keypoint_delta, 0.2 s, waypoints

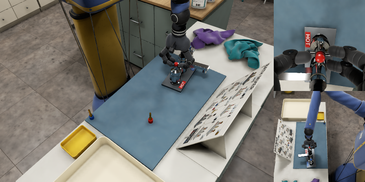R 136 746 827, 0 100 0, -84 0 54, 28, tips 0 -26 159, 15 24 160, -15 24 160. Camera 885, -5 74 67, 100 7 0

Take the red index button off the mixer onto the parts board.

R500500500495500503505500497t500505499i500496500m500496500
